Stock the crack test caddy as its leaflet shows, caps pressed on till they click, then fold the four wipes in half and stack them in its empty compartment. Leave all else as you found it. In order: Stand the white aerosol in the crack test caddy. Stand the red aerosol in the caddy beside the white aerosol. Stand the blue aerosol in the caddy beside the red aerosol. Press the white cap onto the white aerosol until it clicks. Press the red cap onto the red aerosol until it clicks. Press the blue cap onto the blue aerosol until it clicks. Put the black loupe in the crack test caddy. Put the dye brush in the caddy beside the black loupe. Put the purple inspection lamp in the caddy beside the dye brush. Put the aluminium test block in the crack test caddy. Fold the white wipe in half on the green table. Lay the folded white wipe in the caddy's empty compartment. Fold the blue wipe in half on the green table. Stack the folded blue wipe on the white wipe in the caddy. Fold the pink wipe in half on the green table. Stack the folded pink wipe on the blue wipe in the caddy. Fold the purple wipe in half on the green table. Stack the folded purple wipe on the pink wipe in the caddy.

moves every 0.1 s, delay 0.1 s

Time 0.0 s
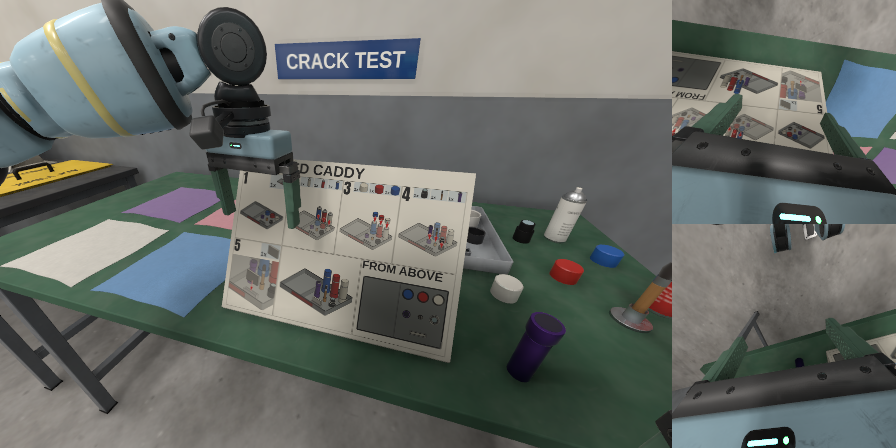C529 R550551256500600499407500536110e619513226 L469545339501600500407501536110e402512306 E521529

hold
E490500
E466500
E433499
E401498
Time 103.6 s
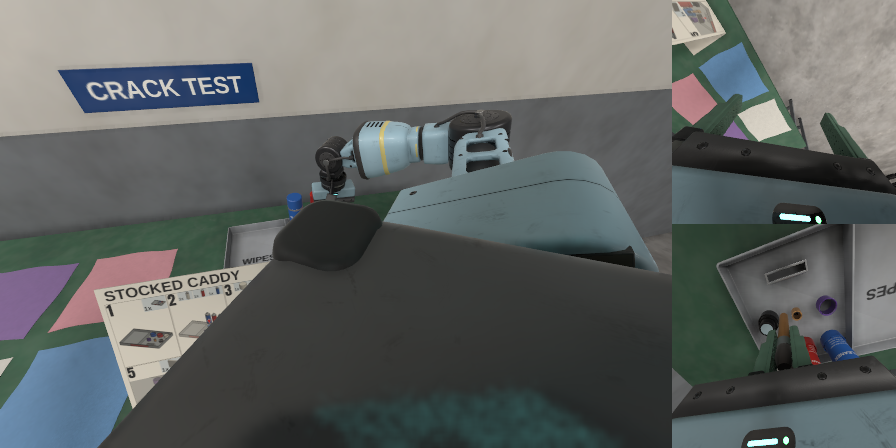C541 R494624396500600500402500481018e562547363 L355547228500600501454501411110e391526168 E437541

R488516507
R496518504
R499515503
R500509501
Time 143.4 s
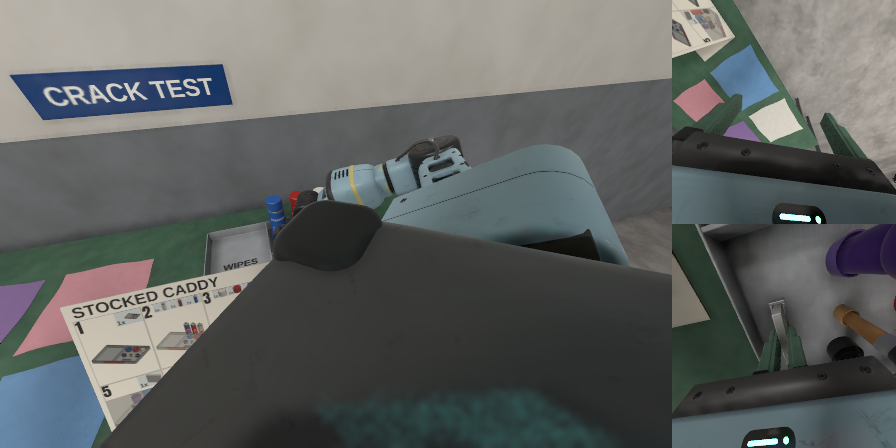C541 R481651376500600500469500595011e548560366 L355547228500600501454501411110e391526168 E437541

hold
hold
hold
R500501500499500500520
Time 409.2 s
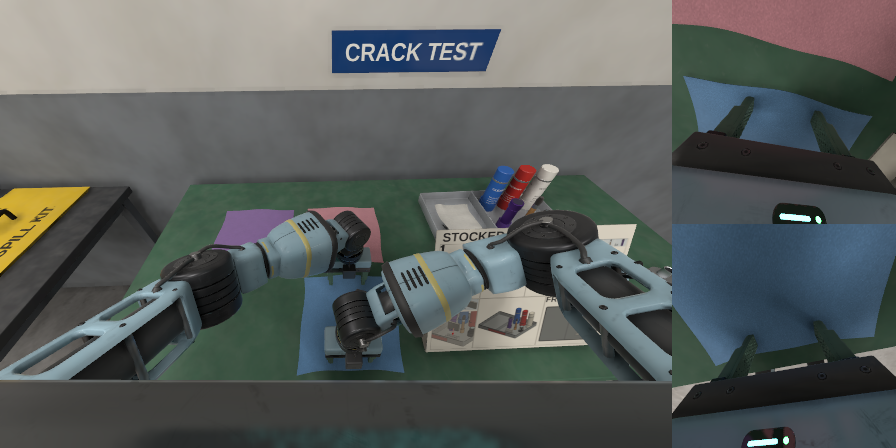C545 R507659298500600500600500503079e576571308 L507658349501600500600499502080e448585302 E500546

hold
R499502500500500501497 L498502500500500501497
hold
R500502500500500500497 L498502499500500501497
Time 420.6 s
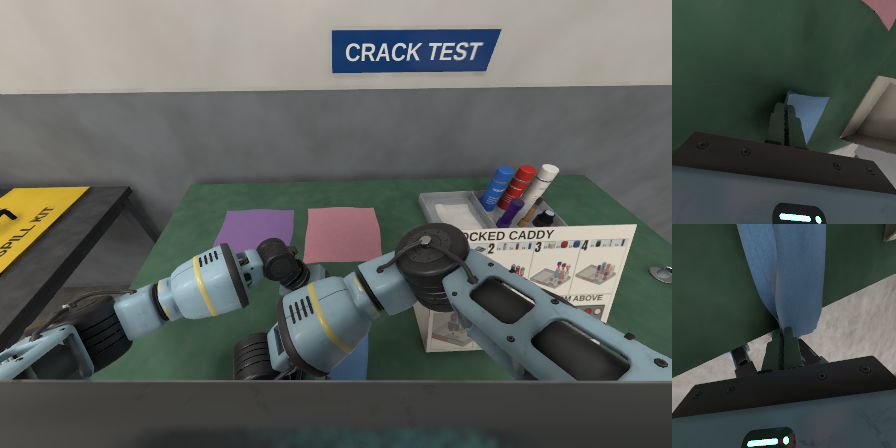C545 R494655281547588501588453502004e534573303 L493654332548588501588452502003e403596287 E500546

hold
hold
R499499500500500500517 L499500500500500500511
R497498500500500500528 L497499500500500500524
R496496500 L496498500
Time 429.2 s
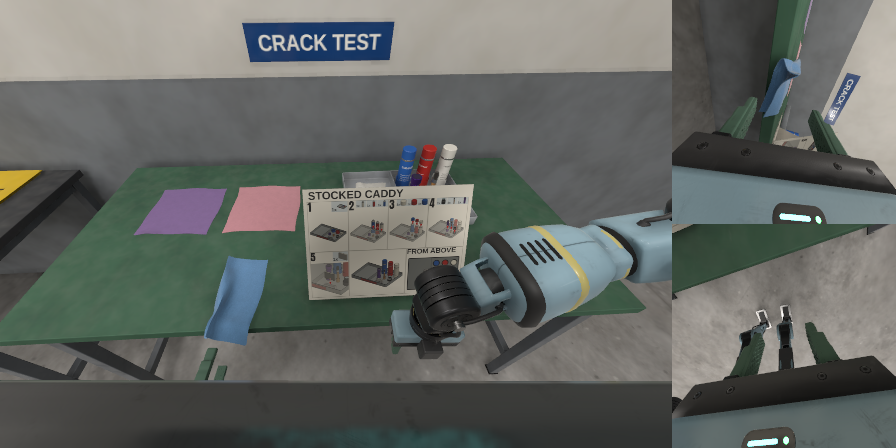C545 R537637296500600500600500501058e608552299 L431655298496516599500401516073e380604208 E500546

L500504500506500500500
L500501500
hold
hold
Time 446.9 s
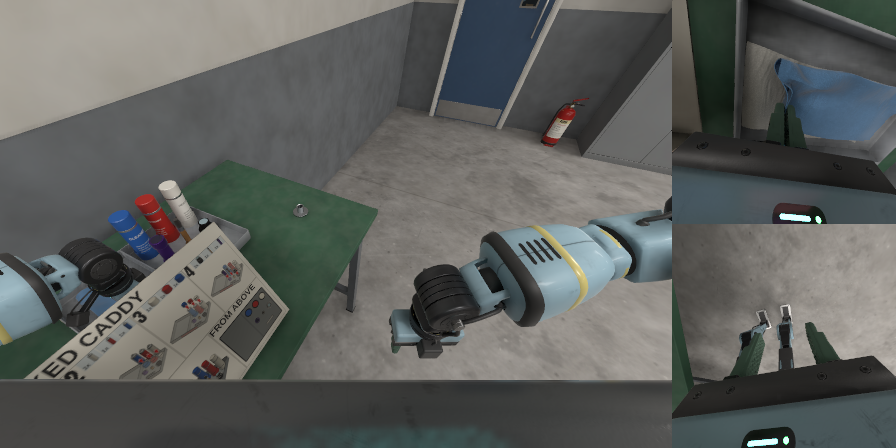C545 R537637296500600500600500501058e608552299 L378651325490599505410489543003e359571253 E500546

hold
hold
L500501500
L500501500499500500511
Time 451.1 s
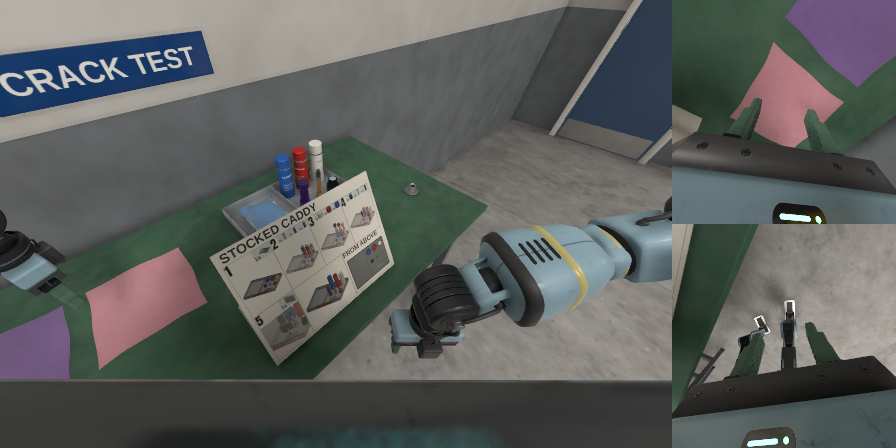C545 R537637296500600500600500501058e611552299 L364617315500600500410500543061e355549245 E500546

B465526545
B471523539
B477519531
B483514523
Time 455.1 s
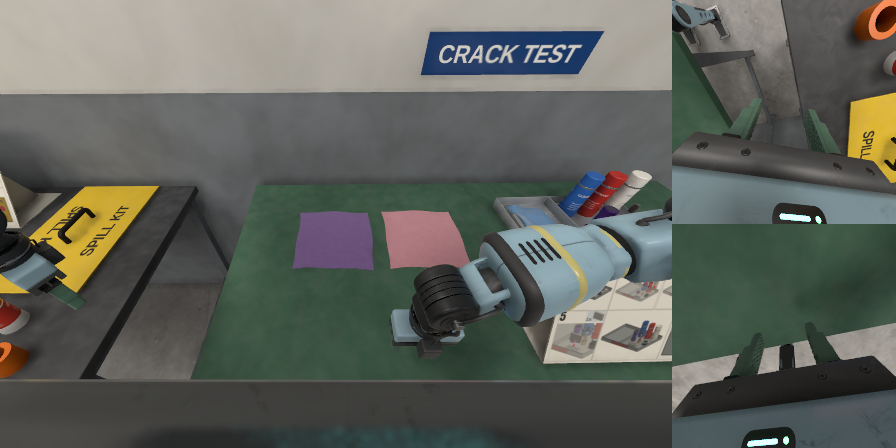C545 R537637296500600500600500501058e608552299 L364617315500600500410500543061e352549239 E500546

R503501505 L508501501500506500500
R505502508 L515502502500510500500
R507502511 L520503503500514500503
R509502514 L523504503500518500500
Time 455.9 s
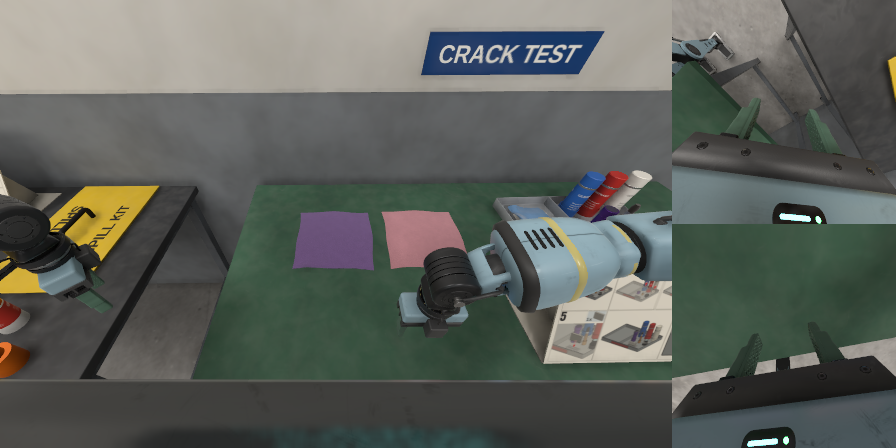C545 R543638306500600500600500501065e612551296 L379620317500600501434499575064e353554244 E500546

R512503521500500500503e503496498 L526504504499520500503
R512504521 L526504503500519499500
R512503520 L526504503500519499500
R512503519 L526505503500519500500
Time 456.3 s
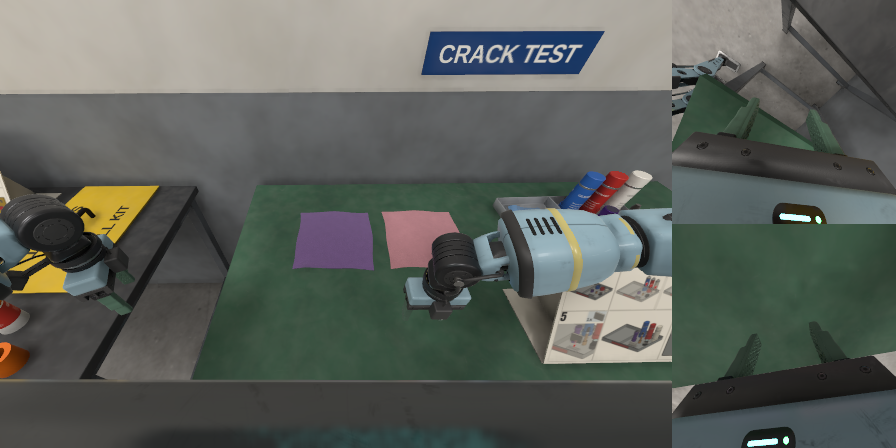C545 R548640315500600500600500501068e613550295 L390621318500600500458500591067e355560249 E500546

R512503520500501500504 L526505504500519500503
R512504521 L525505504500520500500
R512504521 L525504503500520500500
R512503520 L526504503500519500500
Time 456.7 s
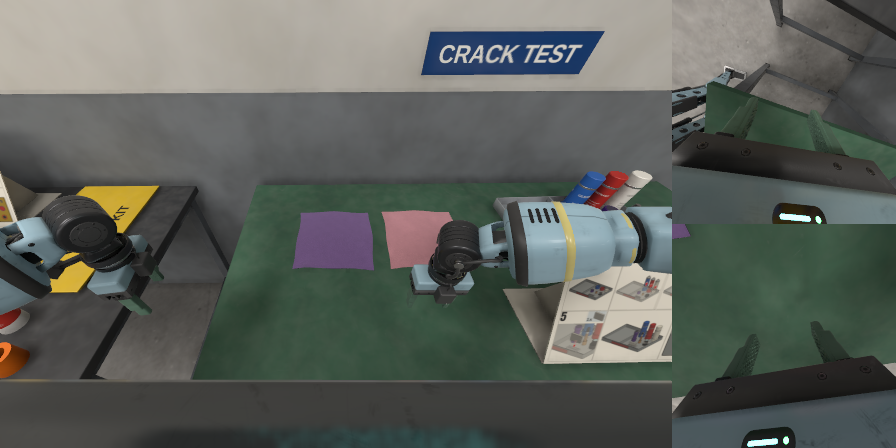C545 R553642324499600500600501501072e614550294 L402623320500600500487500599070e358566255 E500546

R512503520501500499504 L526504504500519500503
R512503520 L526505504500519500500
R511504520500500500500e497499502 L526505503500519500500
R512504520 L526504503500519500500
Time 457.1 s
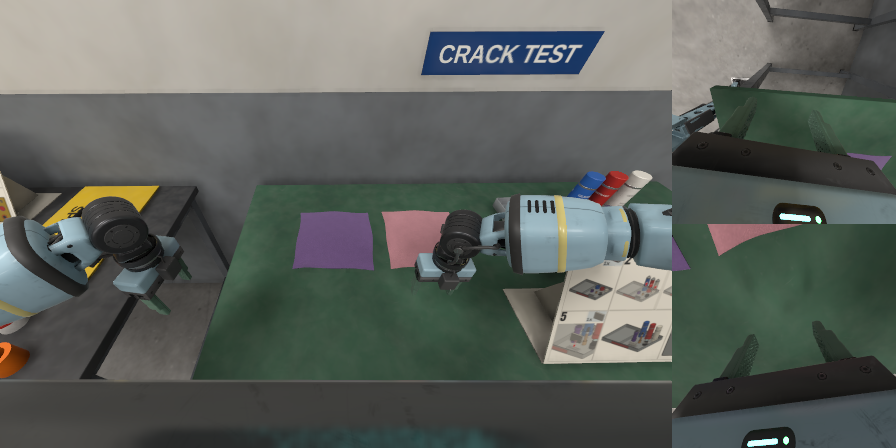C545 R558643333500600500600500501076e614551294 L413625321500600500516500599073e362571261 E500546

R512503520500500500503 L526504503499520500500
R512503520 L525505504499520500500
R512503520 L525504504500519499504
R512503520 L526504503500519499500
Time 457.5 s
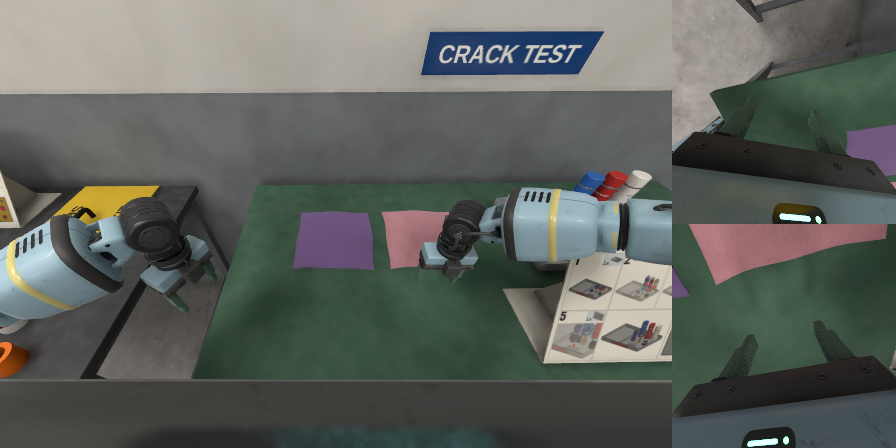C545 R563645342500600500600500501079e613552296 L424627323500600500545500590073e368576268 E500546

R511503520501500500504 L526504503500519500505
R511504520 L526505504500519500500
R511505520 L525505504500519500500e514504517
R510504519 L525504504500519500500
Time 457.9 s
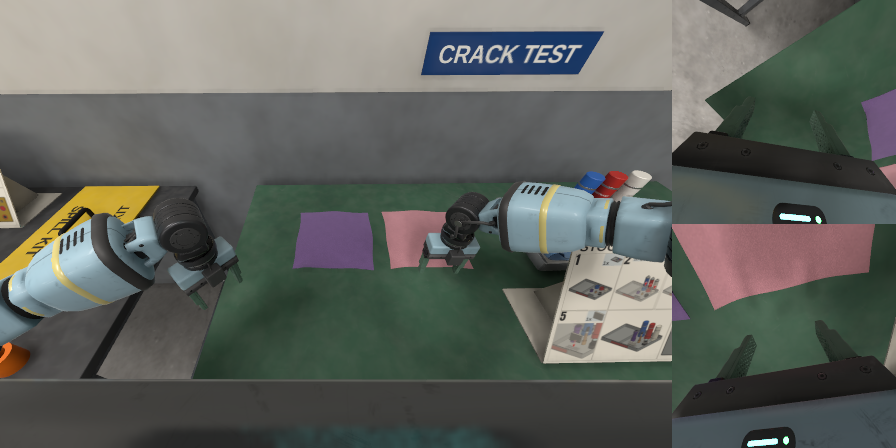C545 R568646350500600500600500501083e610554297 L435629324500600500568500573078e374580275 E500546

R508504517 L526504503500519500503
R506504515 L526504503500520500500
R505505513 L526505503500520500500
R504506513 L526504504500519500500
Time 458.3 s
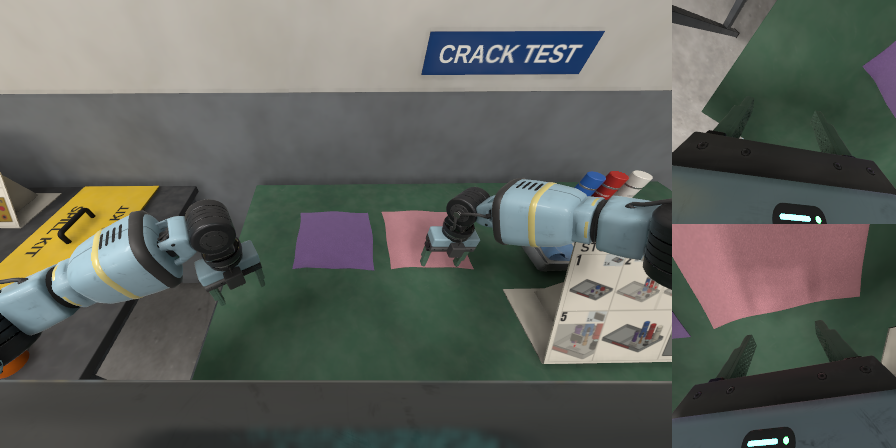C545 R571648357500600500600500501083e607556299 L447631326500600500587500549081e381581282 E500546

R502506513 L526504504500519499503
R501507512 L525505503500519499500
R500507512 L525504503500519500500
R500507511 L524503503500518500500
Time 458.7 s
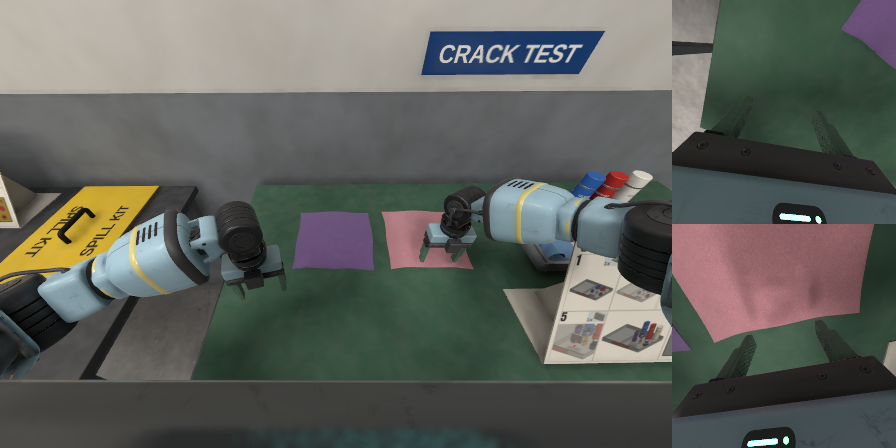C545 R572651363500600500600500501083e603559301 L458633327500600500597500522084e389583288 E500546

R500507510 L521504503500516500500
R501506508 L515503502500511500500
R500503505 L510501501500507500500
R500502502500501500500
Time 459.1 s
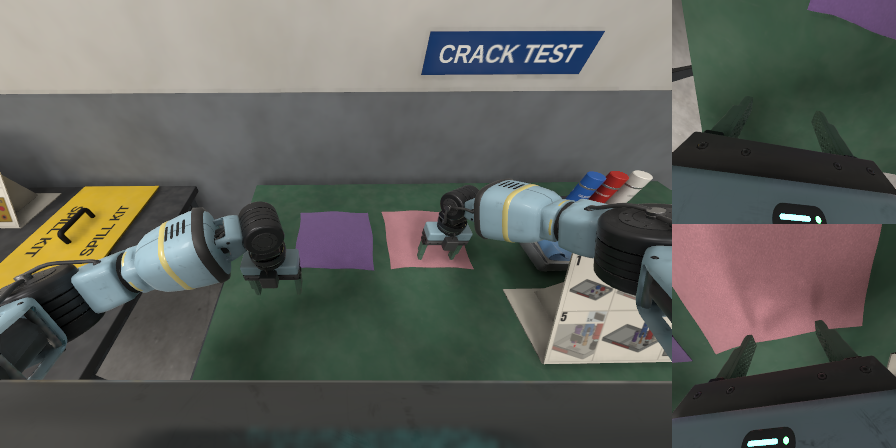C545 R572653367500600500600500501083e598562303 L466634328500600500600500502084e396584293 E500546

L501501500500501500500
hold
L500500500
R500500501
R498504501
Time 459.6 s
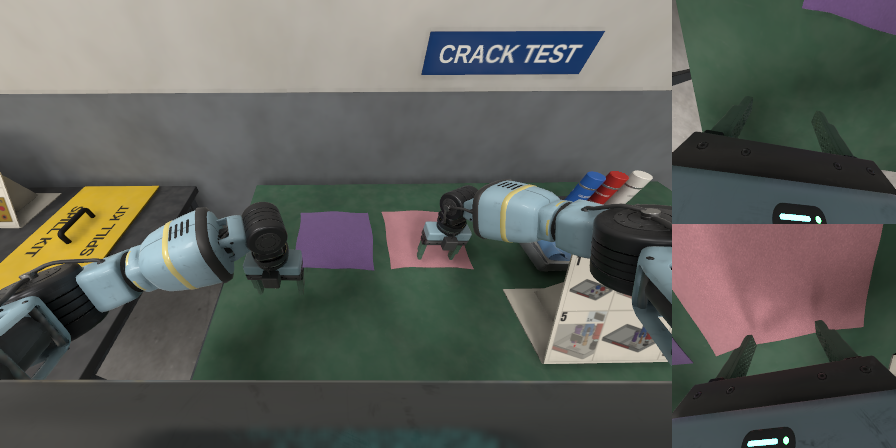C545 R572654367500600500600500500083e597563303 L467634328500600500600500500084e398584293 E500546

R495509501
R495510501
R496509502
R498508501
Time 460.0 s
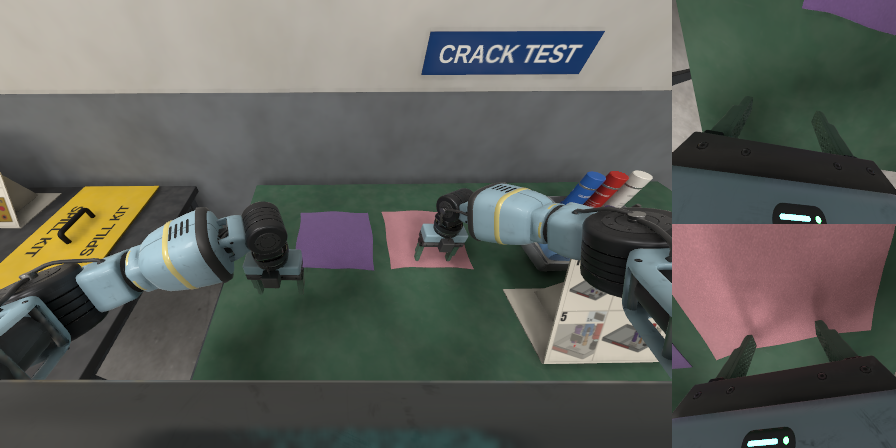C545 R571657367500600500600500500083e595565304 L467634328500600500600500500084e398584293 E500546

R499507500
R501504500
R500502500
hold
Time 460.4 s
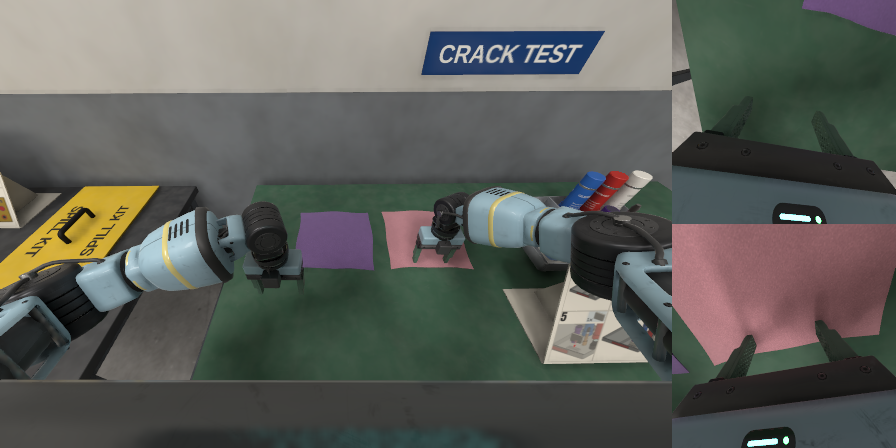C545 R570659368500600500600500500083e593567304 L467634328500600500600500500084e398584294 E500546

hold
R500501500500500500497
hold
R500501500500500500497
hold
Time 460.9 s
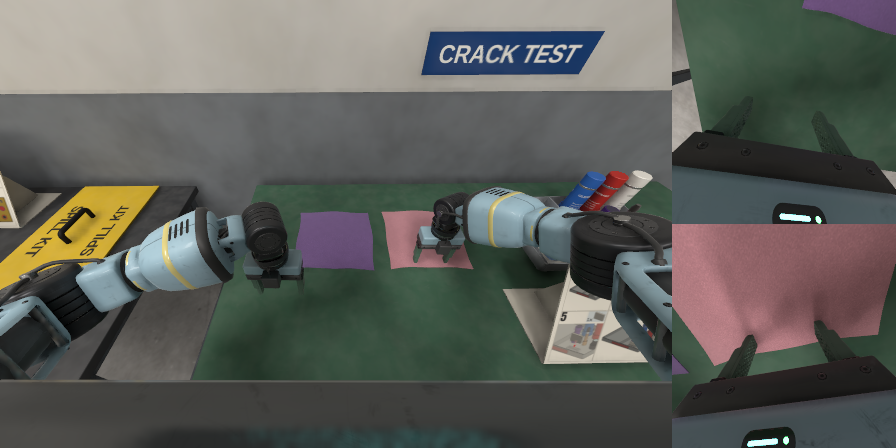C545 R570659368500600500600500500081e593567304 L467634328500600500600500500084e398584293 E500546

R500501500500500500497
hold
R500501500500499500497
hold
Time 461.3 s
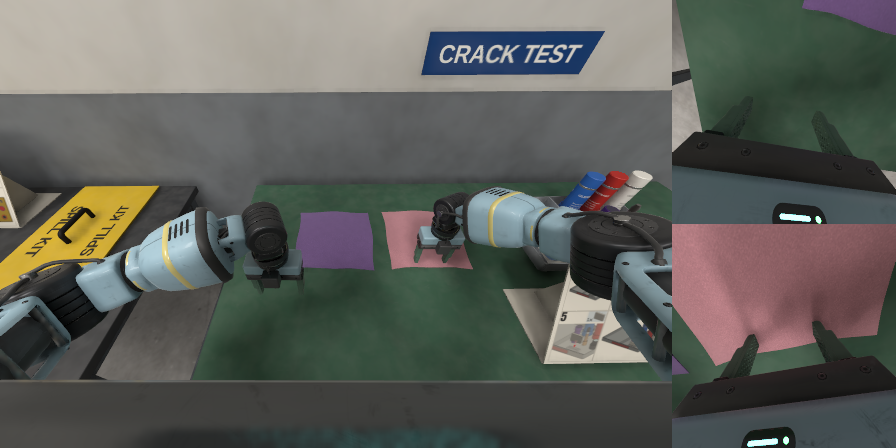C545 R570659368500600500600500500076e593567304 L467634328500600500600500500084e398584293 E500546

R500501500500500500497
hold
R500501500500500500497
hold
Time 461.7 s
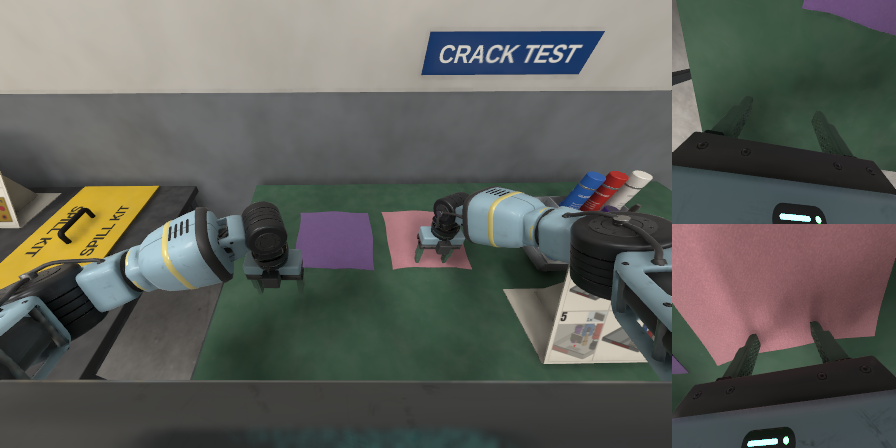C545 R570659368500600500600500500071e593567304 L467634328500600500600500500084e398584293 E500546

R500501500500500500497
hold
R500501500500500500497
hold
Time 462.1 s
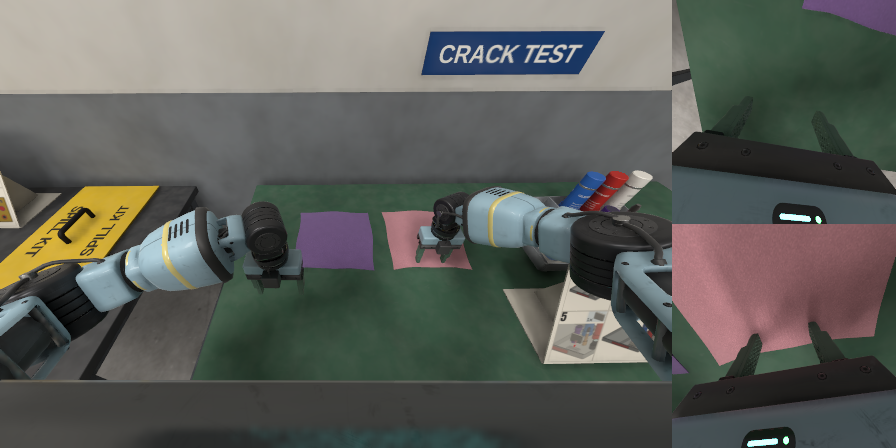C545 R570659368500600500600500500066e593567304 L467634328500600500600500500084e398584293 E500546

R500501500500500500497
hold
R500501500500500500497
hold
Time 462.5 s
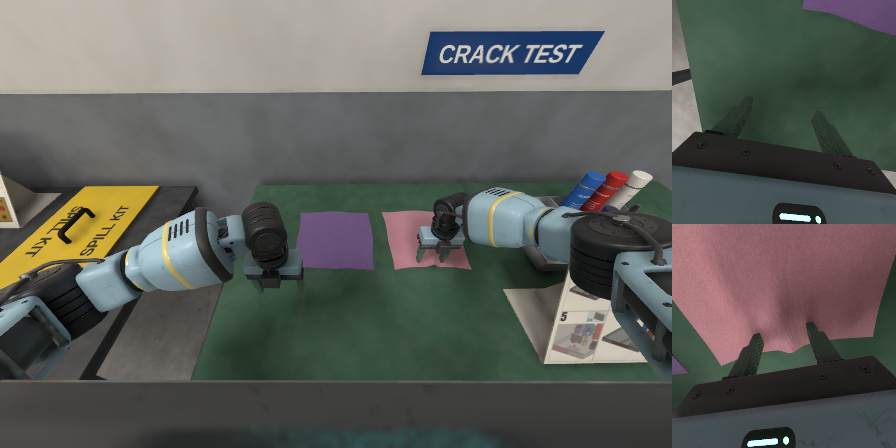C545 R570659368500600500600500500061e593567304 L467634328500600500600500500084e398584293 E500546

R500501500500500500497
hold
R500501500500500500497
hold
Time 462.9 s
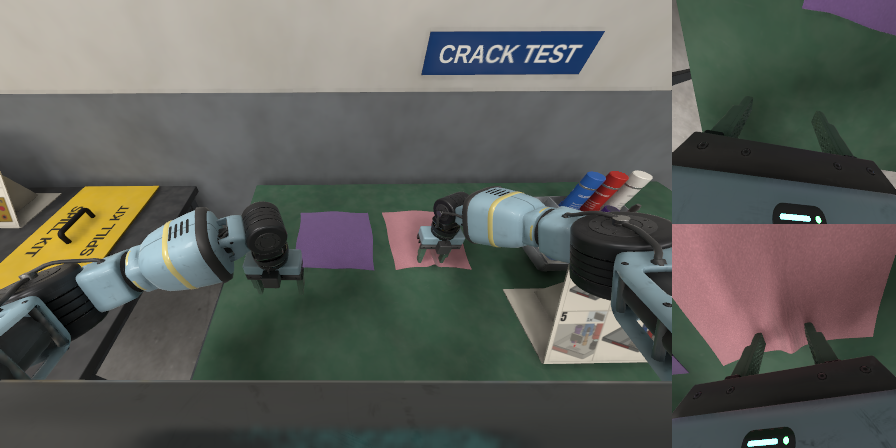C545 R570659368500600500600500500056e593567304 L467634328500600500600500500084e398584293 E500546

R500501500500500500497
hold
R500501499500500500497
hold
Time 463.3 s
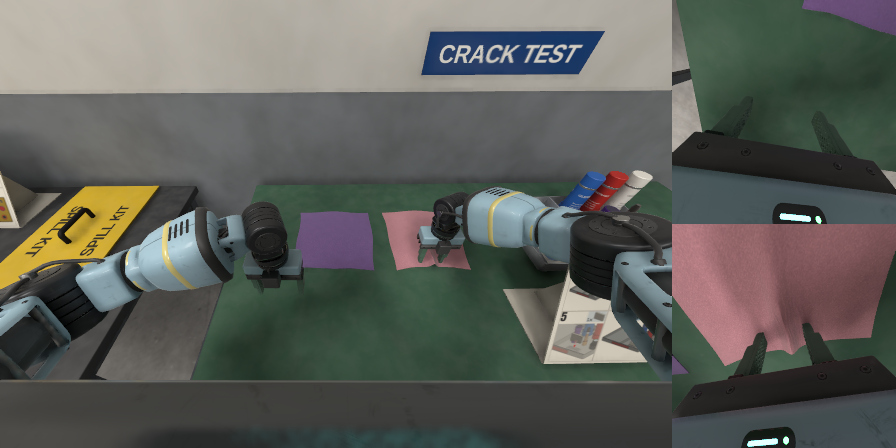C545 R570659368500600500600500500051e593567304 L467634328500600500600500500084e398584293 E500546

R500501500500500500497
hold
R500501500500500500497
hold
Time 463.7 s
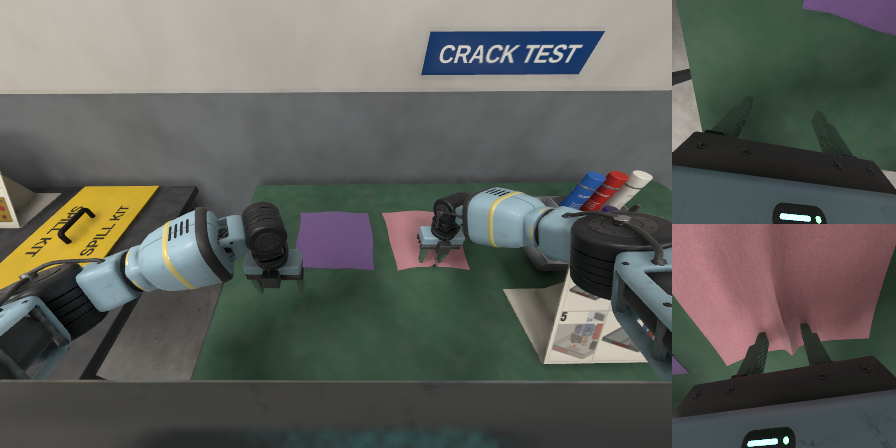C545 R570659368500600500600500500046e593567304 L467634328500600500600500500084e398584293 E500546

R500501500500500500497
hold
R500501500500500500497
hold
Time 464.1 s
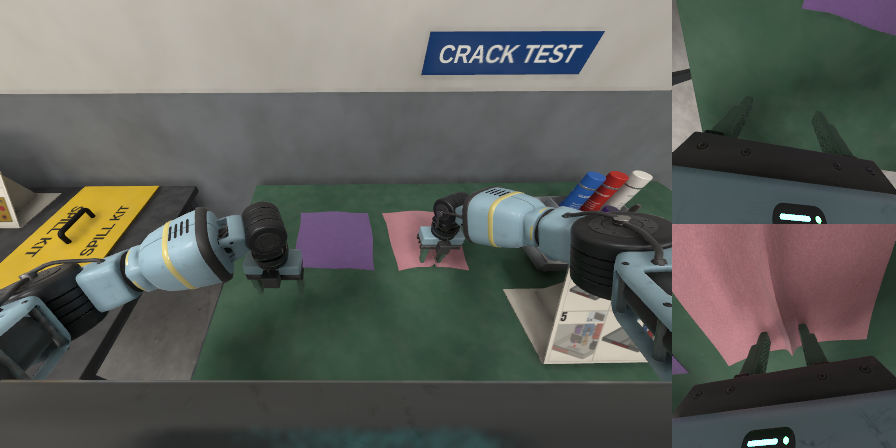C545 R570659368500600500600500500041e593567304 L467634328500600500600500500084e398584293 E500546

R500501500500500500497
hold
R500501500500500500497
hold
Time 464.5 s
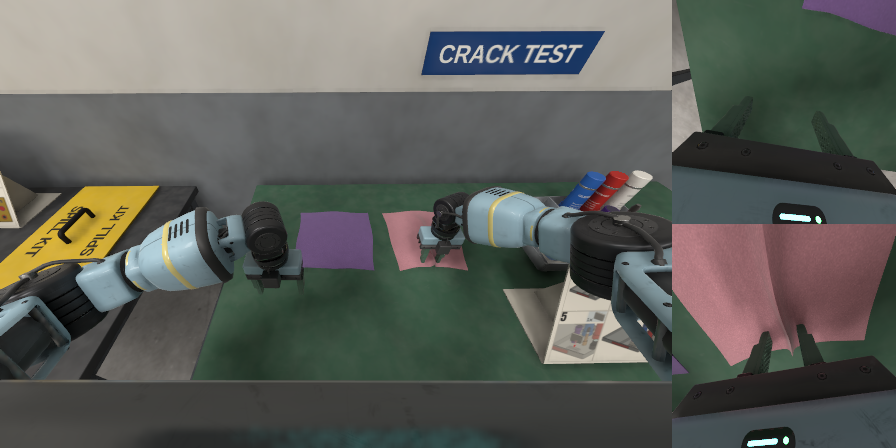C545 R570659368500600500600500500036e593567304 L467634328500600500600500500084e398584293 E500546

R500501500500500500497
hold
R500501500500500500497
hold
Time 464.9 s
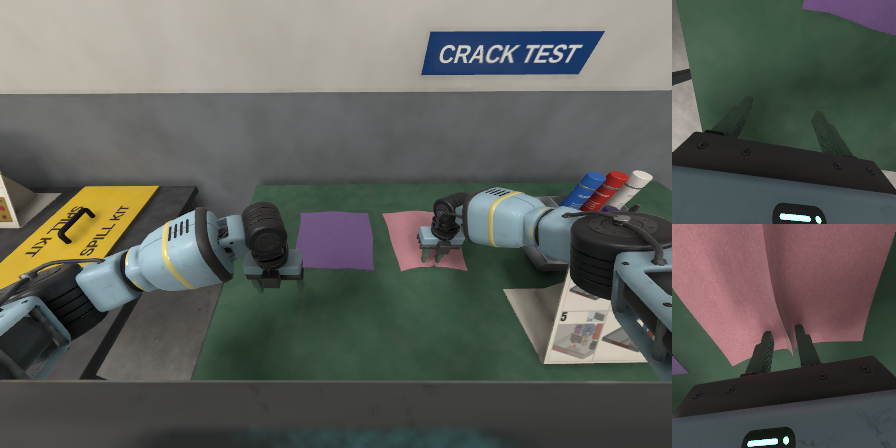C545 R570659368500600500600500500031e593567304 L467634328500600500600500500084e398584293 E500546

R500501500500500500497
hold
R500501500500500500497
hold
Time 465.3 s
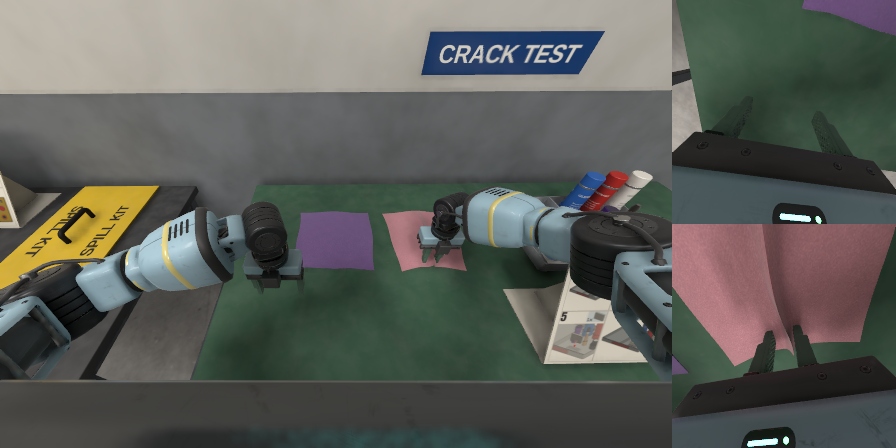C545 R570659368500600500600500500026e593567304 L467634328500600500600500500084e398584293 E500546

R500501500500500500497
hold
R500501500500500500497
hold
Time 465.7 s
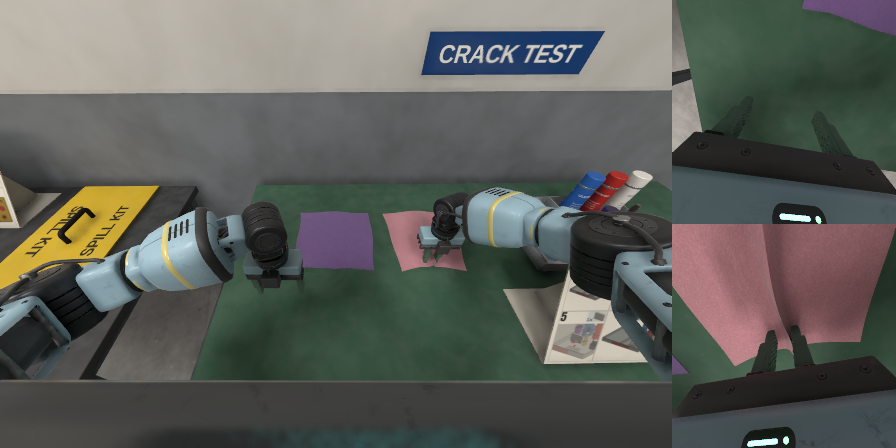C545 R570659368500600500600500500021e593567304 L467634328500600500600500500084e398584293 E500546

R500501500500500500497
hold
R500501500500500500497
hold
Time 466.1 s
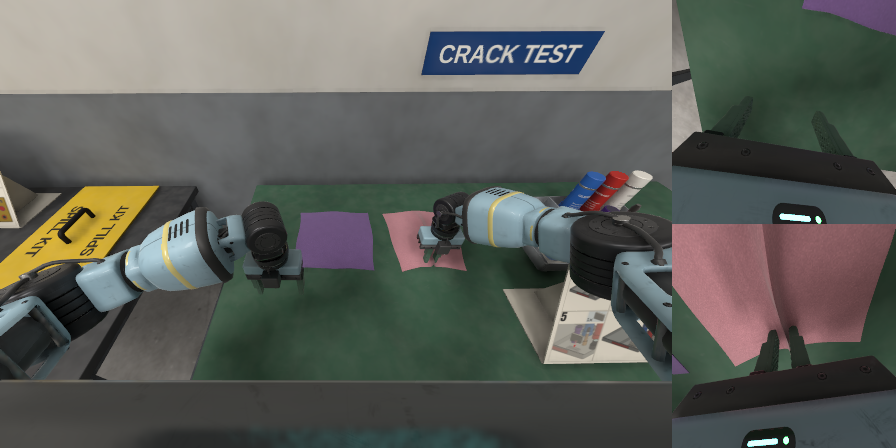C545 R570659368500600500600500500016e593567304 L467634328500600500600500500084e398584293 E500546

R500501500500500500497
hold
R500501500500500500497
R500501500500500500495
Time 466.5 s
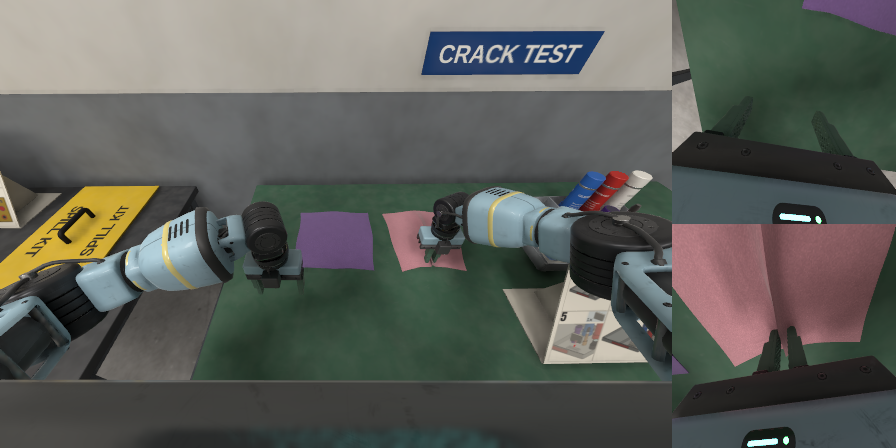C545 R570659368500600500600500500011e593567304 L467634328500600500600500500084e398584293 E500546

hold
hold
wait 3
R499498496 L502501501
R499494492 L505502502
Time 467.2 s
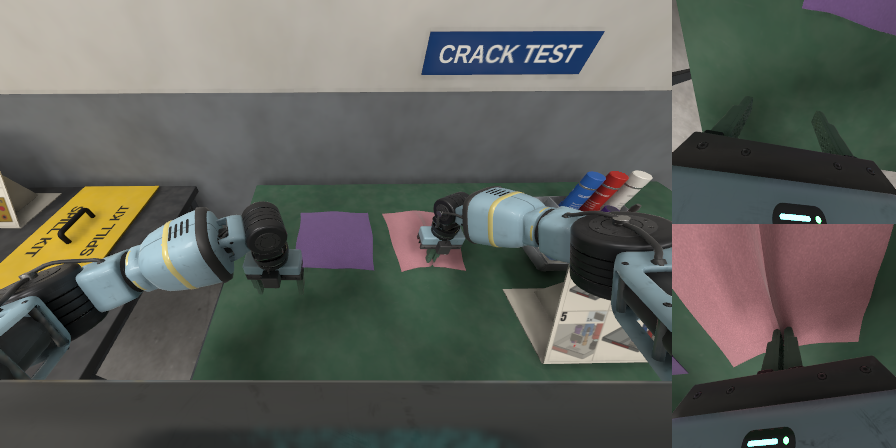C545 R570659368500600500600500500004e593567304 L467634328500600500600500500084e398584293 E500546

R500493489 L509502503
R500494486 L512503504
R500497480e516489494 L515505505
R500498475 L516505505
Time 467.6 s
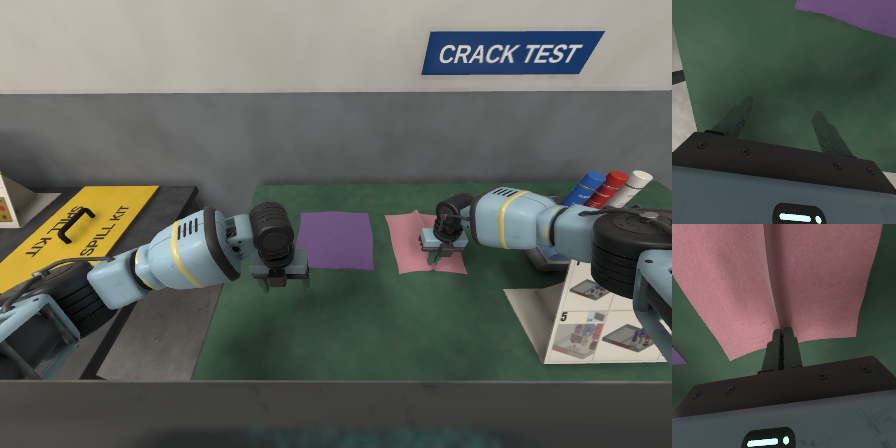C545 R570657363500600500600500500003e599564302 L470635329500600500600500500084e401584295 E500546

R500499472 L517504505
R500501471 L517505505
R500500471 L517505506
R500500471 L516505506
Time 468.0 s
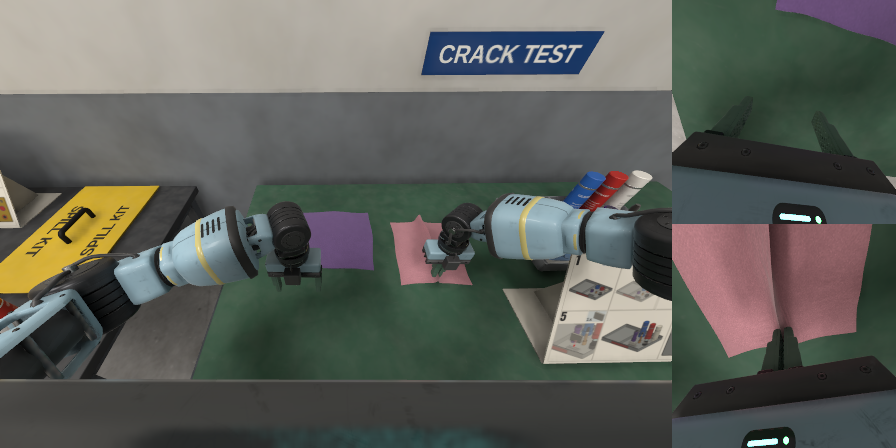C545 R570657352500600501600500500003e607559298 L477637332500600500600500500084e408585298 E500546

R500500471 L516505506
R500500471 L517505506
R500500472 L517505505
R500500472e512494491 L516504505500499500500
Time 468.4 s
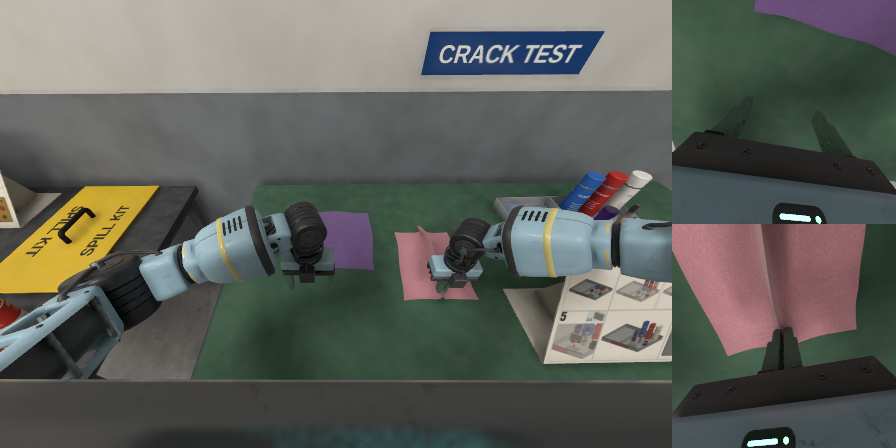C545 R570656339500600501600500500003e614557293 L484639335500600500600500500084e415586300 E500546

R500500471 L516504505
R499500471 L517505506
R499500471 L517505506
R500501471 L517505506
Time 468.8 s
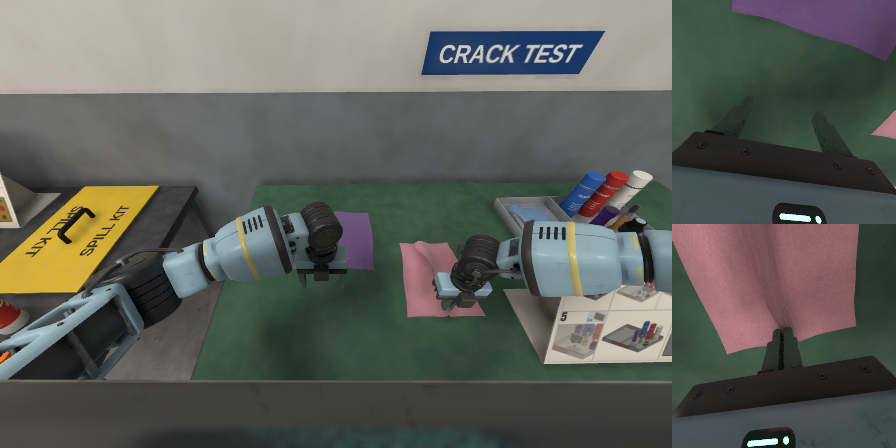C545 R570656326500600501600500500003e620555289 L492641337500600500600500501084e423586301 E500546

R501501473 L516505505
R500501476 L516505505
R500501478 L516505506
R500501478 L517504506
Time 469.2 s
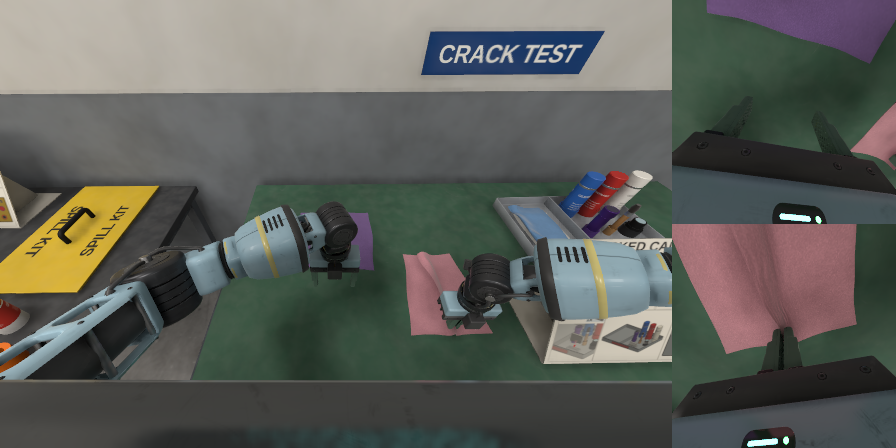C545 R570656315500600500600500500003e624556284 L499643339500600500600500501084e431586302 E500546

R500502478 L517504505
R500502478e508506487 L517505505
R500501478 L516505506
R500501478 L516504506
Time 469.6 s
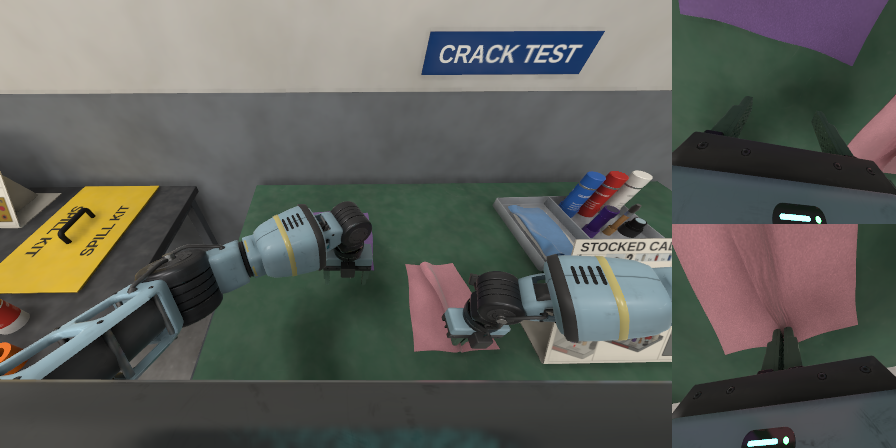C545 R570657305500600500600500500003e628558279 L506646342500600499600500501084e440586302 E500546

R500502477 L514505504
R500502478 L513504504
R500501481 L509502503
R500501484 L506501502
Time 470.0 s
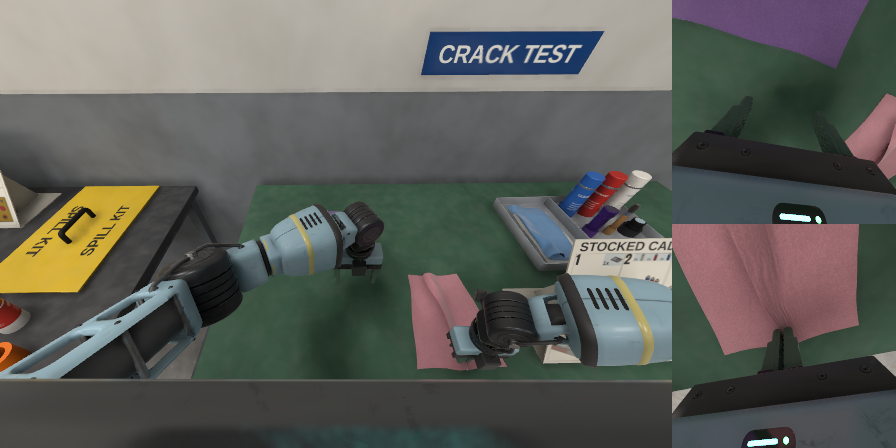C545 R570657296500600500600500500003e630559275 L512648344500600499600500501084e448585302 E500546

R500501491 L503501502501499500500
hold
hold
hold
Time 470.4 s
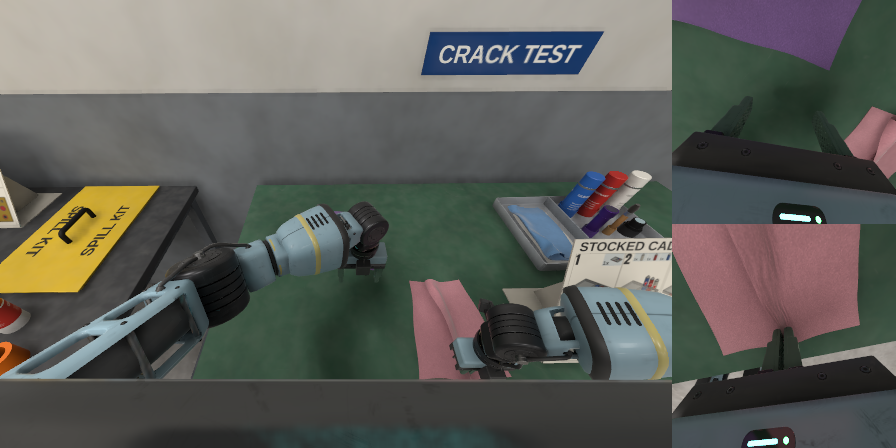C545 R570658292500600500600500500003e632560273 L514648345500600500600500502084e450584302 E500546

R499500500
R498500500 B500499500
R497500500 B500497500
R497500500 L500500500 B500496500
R496500500 B500495500
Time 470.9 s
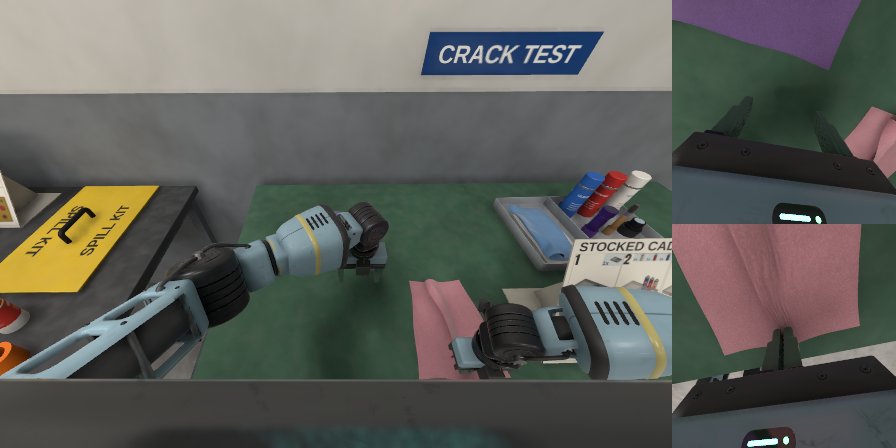C545 R570658292500600500600500500003e631560273 L514648345500600500600500502084e451584302 E500546

R494500501 B500495500
R493500501 B500494499
R492500500 B499492499
R491500500 B499491500
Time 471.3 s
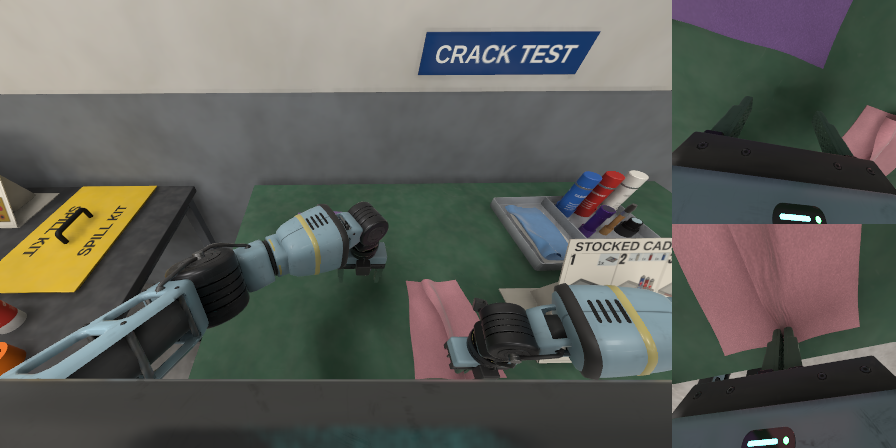C545 R567658292500600500600500500003e630561275 L514648345500600500600500502084e450584302 E500546

R491500500 B500490500
R490500501e493501511 B500489500
R488500502 B500488499
R487500501 B499488499
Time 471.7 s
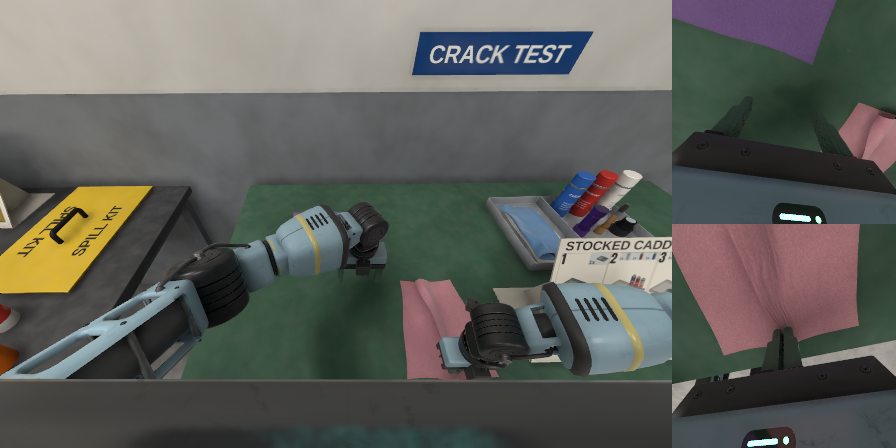C545 R563658292500600500600500500003e627562278 L514648345500600500600500502084e450584302 E500546

R486500500 B499487500
R486501500500499500500 B500486500
R486500501 B500485499
R485500502 B499485499
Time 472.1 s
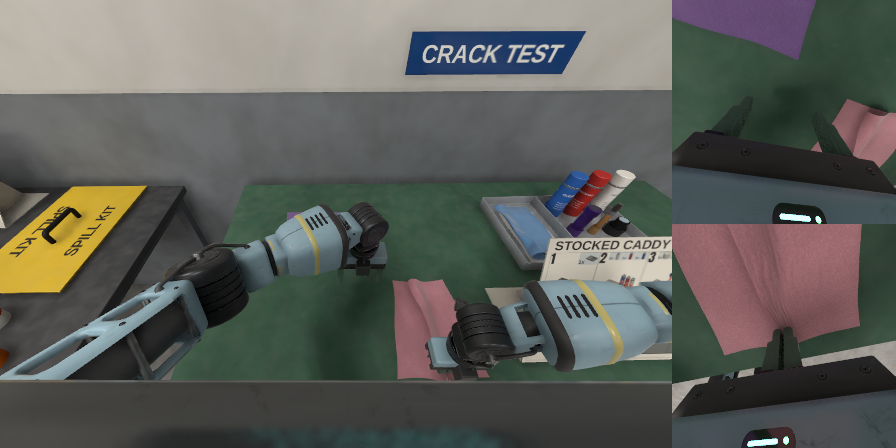C545 R557658292500600500600500500003e623564283 L514648344500600501600500502084e450584302 E500546

R484500501 B499485500
R483500500 B499484500
R483500500e486503512 B500483499
R484500501 B500483499
